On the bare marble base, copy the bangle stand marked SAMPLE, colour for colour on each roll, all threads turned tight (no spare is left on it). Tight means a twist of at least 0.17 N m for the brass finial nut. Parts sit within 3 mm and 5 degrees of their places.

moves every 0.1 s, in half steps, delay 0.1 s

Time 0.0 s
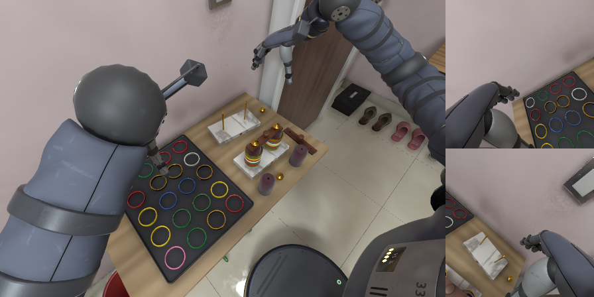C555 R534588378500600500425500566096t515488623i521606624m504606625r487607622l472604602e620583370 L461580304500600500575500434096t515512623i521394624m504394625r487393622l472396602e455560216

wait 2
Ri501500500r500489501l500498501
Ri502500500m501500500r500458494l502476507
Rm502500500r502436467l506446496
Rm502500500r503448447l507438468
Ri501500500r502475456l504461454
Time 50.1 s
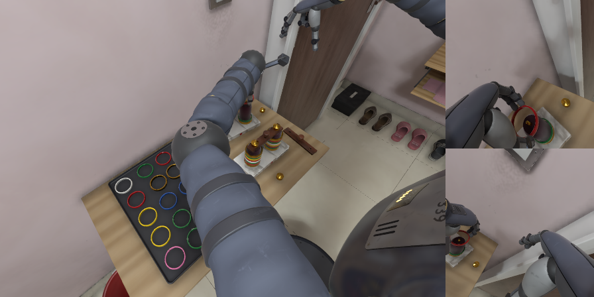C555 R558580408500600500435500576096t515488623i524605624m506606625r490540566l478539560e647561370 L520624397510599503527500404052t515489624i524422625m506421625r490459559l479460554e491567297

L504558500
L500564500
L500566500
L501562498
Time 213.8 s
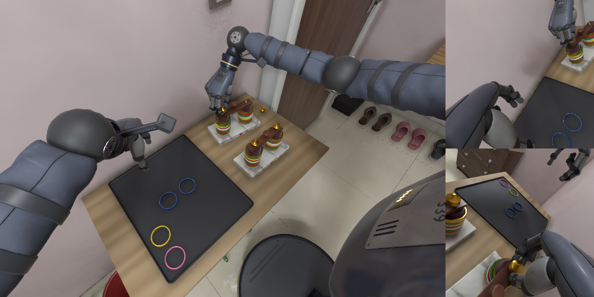C555 R498627384500600500436500423017t515530624i524563625m506562625r490543556l478542551e577583365 L452598317500600500526500404064t515493624i524414626m506414626r490460566l479462559e441548215

hold
hold
R502502501
R502506501
R500506500
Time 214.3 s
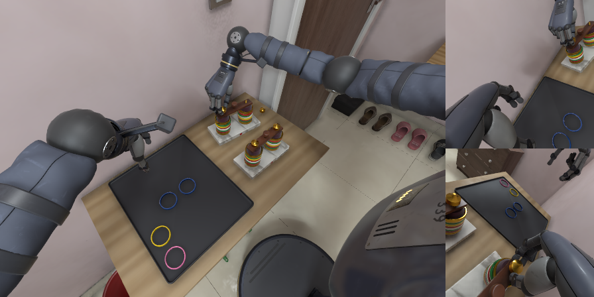C555 R498627384500600500436500423017t515530624i524563625m506562625r490543556l478542551e577583365 L452598317500600500526500404064t515493624i524414626m506414626r490460566l479462559e441548215

R500506500500502500500t501511497m500496498
R502502501500522500500t502513497i498492498m500495498
R502500501500546500500t502511497i498493498m500496498
R503500499500570500500t502509497
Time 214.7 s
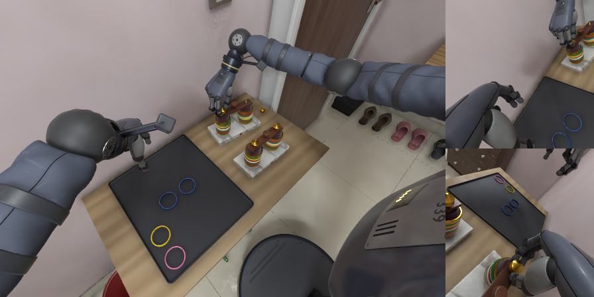C555 R497628384500600500431500428017t514530624i524563625m507562625r490543556l478542551e579584365 L452598317500600500526500404064t515493624i524414626m506414626r490460566l479462559e441548215

R503500499500586500500i499493498
R503500499500592500500t502511497
R502500496500592500500t502512497i499492498m499495498
R500500496502592501500t502514496i498491497m499494497
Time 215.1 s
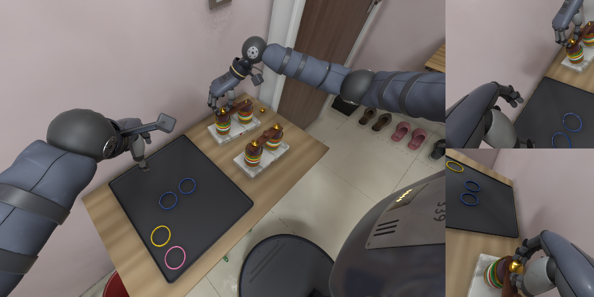C555 R498628384501600500401501488017t514531624i524563625m507562625r490543556l478542551e594593365 L452598317500600500526500404064t515493624i524414626m506414626r490460566l479462559e441548215

R500500496502592501500
R500498496500594500500m500494498
R497498497500594500500
R497498497500592500500
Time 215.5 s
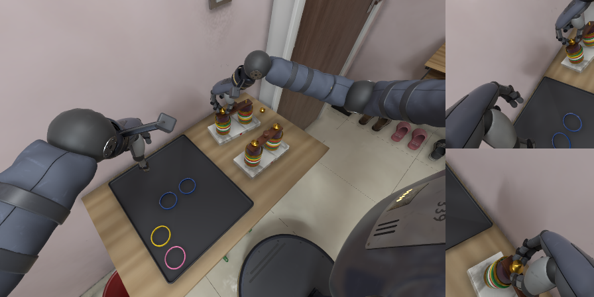C555 R498628383500600500417500555017t514531624i523563625m506562625r490543556l478542551e597599362 L452598317500600500526500404064t515493624i524414626m506414626r490460566l479462559e441548215

R497498497500590500500
R497498497501578498500
R494498498501560498500
R496498498501534498500
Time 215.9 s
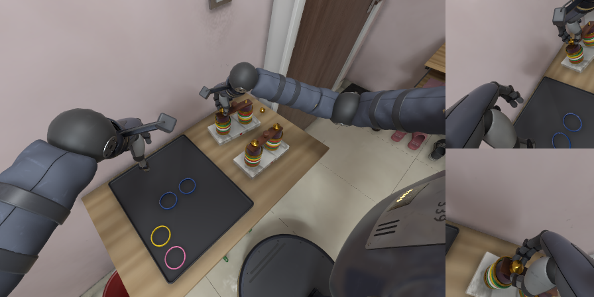C555 R498628383499600500464500593017t513530624i523562625m506562625r490543556l478542551e586603355 L452598317500600500526500404064t515493624i524414626m506414626r490460566l479462559e441548215

hold
Rt505514496
hold
Rt504511497i500494498m500496498
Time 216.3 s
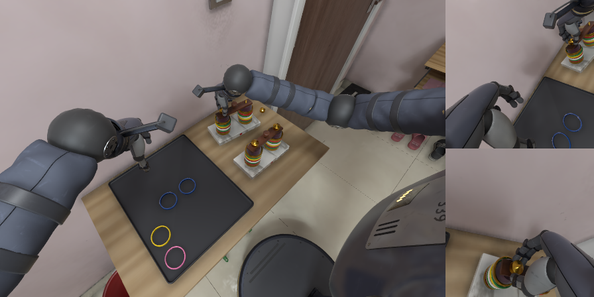C555 R498628383500600500473500596017t513530624i523562625m506561625r490543556l478542551e582603353 L452598317500600500526500404064t515493624i524414626m506414626r490460566l479462559e441548215

Rt501504499i500498499m500499499
R496498498500494500500t499499500i500501500m500501500
R496498498500474500500t499498500i499502500m500502500
R496498498501450498500t500497500i499503500m500504500e538490523
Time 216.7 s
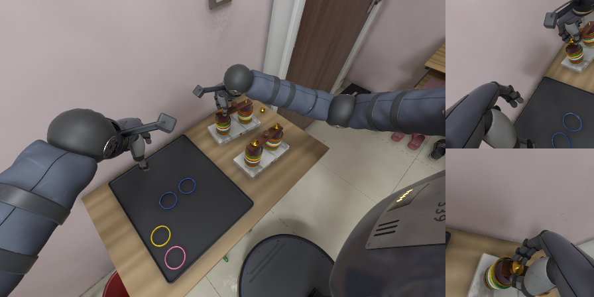C555 R498628383500600500469500595019t513528624i523563625m506562625r490543556l478542551e582603353 L452598317500600500526500404064t515493624i524414626m506414626r490460566l479462559e441548215

R501498498501426498500t500497500i500504500m500504500
R502498501498410499500i500503500
R502498501497402501500t501499500m500502500r500499502l500499501
R502496501499400502500m500502500r500498504l500499504
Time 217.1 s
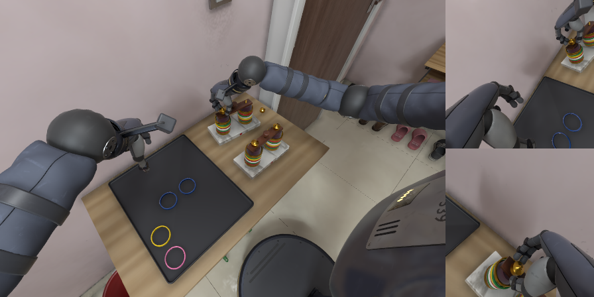C555 R497628383501600500422501563026t513525624i523567625m506567625r490543556l478542551e592601359 L452598317500600500526500404064t515493624i524414626m506414626r490460566l479462559e441547215

R501498503499400502500t502500500i501501500r500496505l500499503
R501500503499402502500r500498506l501499505
R501498503499402502500r500500504l500500503
R499500502498400499500r500501503l500500503
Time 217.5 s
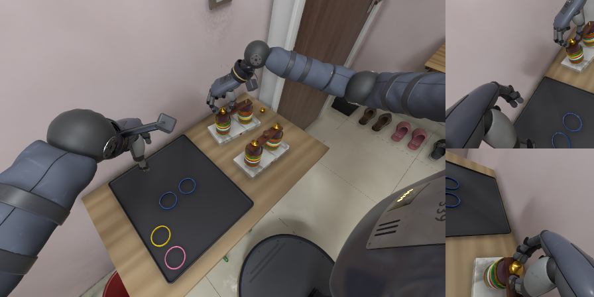C555 R498628383501600501400501493028t514526624i524568625m506568625r490540562l478540556e597594365 L452598317500600500526500404064t515493624i524414626m506414626r490460566l479462559e441547215

R498500499498400499500r500500502l500500502
R500500500499404502500r500500502
R500500500499418502500r500500502
R500500500500436500500l501500501
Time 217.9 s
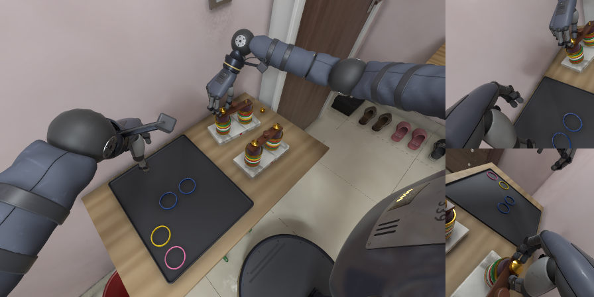C555 R498628384500600500430500428028t515525624i524568625m506568625r490540565l478540558e583585366 L452598317500600500526500404064t515493624i524414626m506414626r490460566l479462559e441547215

R501498498500464500500
R501498498500488500500l500499501
R502500501l500499501
hold
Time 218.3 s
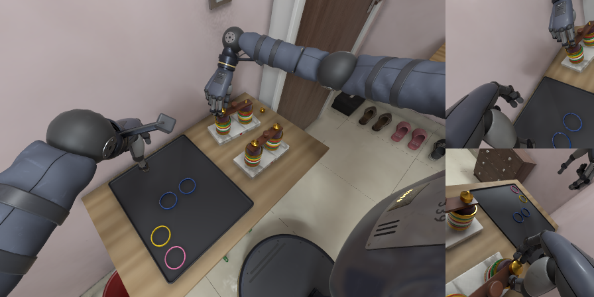C555 R498628383500600500448500414028t515525624i524568625m506568625r490541566l478539559e573579365 L452598317500600500526500404064t515493624i524414626m506414626r490460566l479462559e441547215

Rt500504500i500497500m500496500
Rt500505500i500496500
Rm500496500
Rt500504500i500496500m500495500
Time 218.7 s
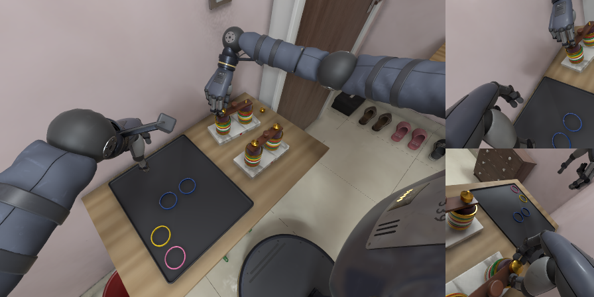C555 R498628384500600500448500415022t515529624i524565625m506565625r490541566l478539560e573579365 L452598317500600500526500404064t515493624i524414626m506414626r490460566l479462559e441547215

Rt500499500i500496500
Rt500501500i500501500m501500500
Rt501507498i499499499m500498499r500500499l500500499
Rt502513497i499496499m500496498r500500497l501500497
R502500501500504500500t502515495i499494498m499494497
R500500500500524500500t501514496r500500497l501501497
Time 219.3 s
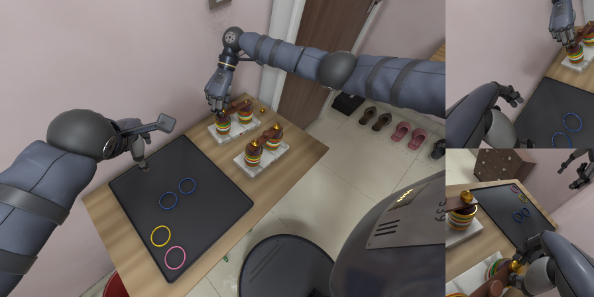C555 R498628384500600500448500415019t515530624i524564625m506563625r490540565l479539559e573579365 L452598317500600500526500404064t515493624i524414626m506414626r490460566l479462559e441547215

R500502500500550500500i499493498m499493497r500500497l501501497
R500500500500574500500
R500500500500590500500m500494498r500500497l500500498
R500500500500598500500r500500497l500500498
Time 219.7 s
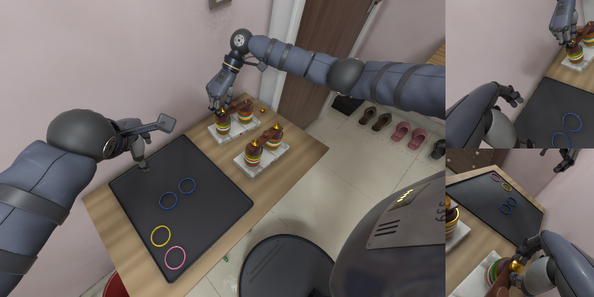C555 R498628384500600500422500437017t515531624i524563625m506563625r490540561l479540555e584586366 L452598317500600500526500404064t515493624i524414626m506414626r490460566l479462559e441547215

R500500500500600500500
R500502500500600500500r500501497l500501498
R500502500499598502500
R500502500499598502500
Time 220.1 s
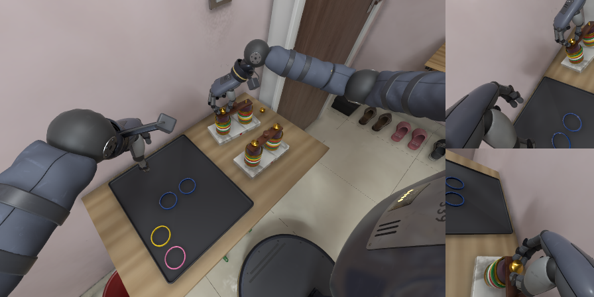C555 R498628384501600500400501507017t515531624i524563625m506563625r490540558l479540553e597594365 L452598317500600500526500404064t515493624i524414626m506414626r490460566l479462559e441547215

R497502501500600500500
R497502501501600498500r499501499l500501499
R499500502501598498500
R498500504501584498500
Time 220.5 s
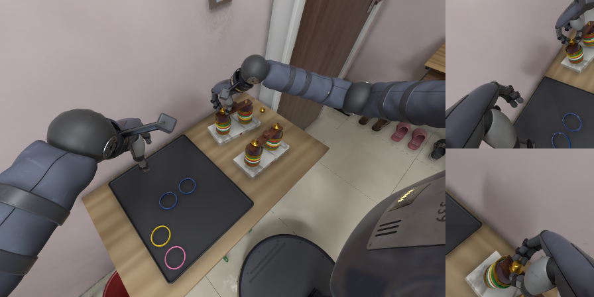C555 R498628383500600500431500572017t514530624i524563625m506562625r490541557l478541552e593600360 L452598317500600500526500404064t515493624i524414626m506414626r490460566l479462559e441547215

R498500504501564498500
R499500502501536498500
hold
hold
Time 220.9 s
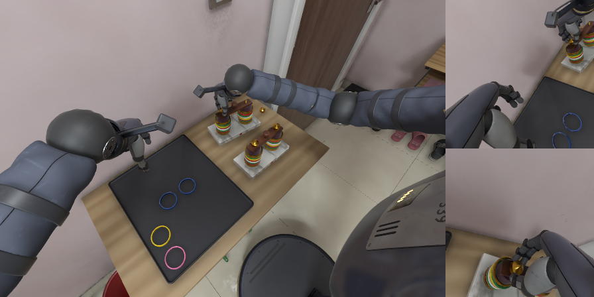C555 R498628383499600500472500596017t514530624i524562625m506562625r490542556l478542551e583602354 L452598317500600500526500404064t515493624i524414626m506414626r490460566l479462559e441547215

hold
Rt502511497i499496499m500496499r500501500
R501500503501496498500t501504500i500499500m500499500
R501500503501476498500t500499500i500501500m500501500r500499500
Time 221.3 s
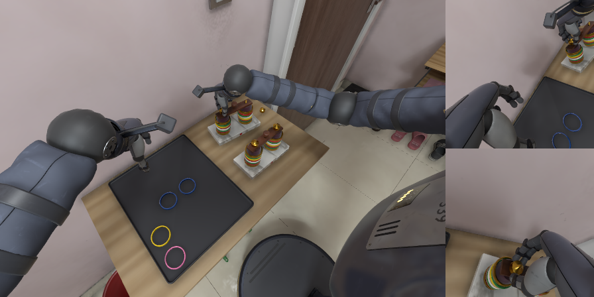C555 R498628383500600500472499596018t514530624i524562625m506562625r490542556l478542551e583602354 L452598317500600500526500404064t515493624i524414626m506414626r490460566l479462559e441547215

R501500503498450499500t500498500i500502500m500502500r500499500e539490526
R501500503498426499500t500497500i500503500m500504500
R502500501498408499500i500503500
R502498501498402499500t500498500
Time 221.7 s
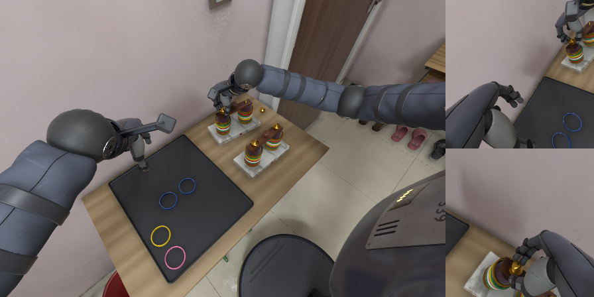C555 R498628384500600500435500576024t514526625i524565625m506565625r490541556l478542551e590600358 L452598317500600500526500404064t515493624i524414626m506414626r490460566l479462559e441547215

R500498500500400500500i500502500m500502500r500499502l500499501
R500498500500400500500r500499506l501498505
R500500500498400499500t501500500i500502500r500499505l500499504
R501500503497400501500m500501500l500499503
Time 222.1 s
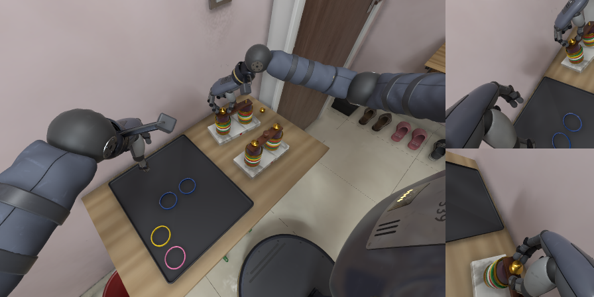C555 R498628383501600501401501512027t514525625i524567625m506567625r490540560l478540554e598594365 L452598317500600500526500404064t515493624i524414626m506414626r490460566l479462559e441547215

R499500502497400501500r500500502l501498503
R500498500497400501500r500500502l501498503
R499498497497402501500r500500502
R498500499500416500500r500500502
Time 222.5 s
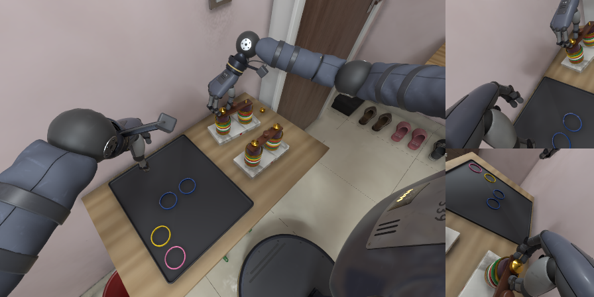C555 R498628384500600501414501449028t515525625i524568625m506568625r490540563l479538557e588587367 L452598317500600500526500404064t515493624i524414626m506414626r490460566l479462559e441547215

R498500499500436500500r500500502l500501501
R501498498500464500500r500500502
Rl500501501
hold
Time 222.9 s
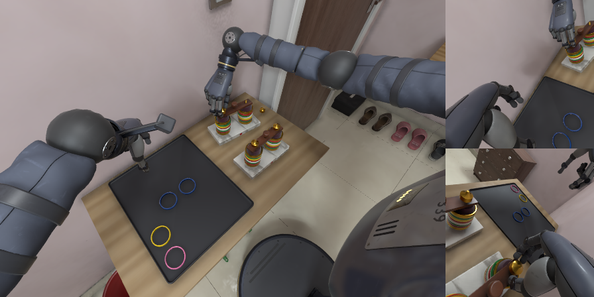C555 R498628383500600500448500414028t515525625i524568625m506568625r490540565l479539559e573579365 L452598317500600500526500404064t515493624i524414626m506414626r490460566l479462559e441547215

hold
Rt500505500i500497500m500496500
Rt500506500i500496500m500495500
Rt500506500
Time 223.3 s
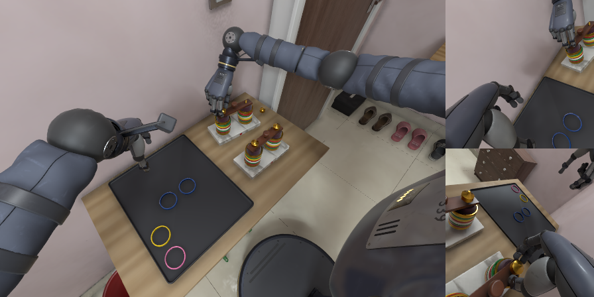C555 R498628383500600500448500414025t515527625i524567625m506566625r490540566l478539559e573579365 L452598317500600500526500404064t515493624i524414626m506414626r490460566l479462559e441547215

Rt500503500i500496500m500495500
Rt500500499i500496500m501500500
Ri500496500
Rt501506499i499500500m500497499
Rt501512498i499498499m499494498r500500498l500500499
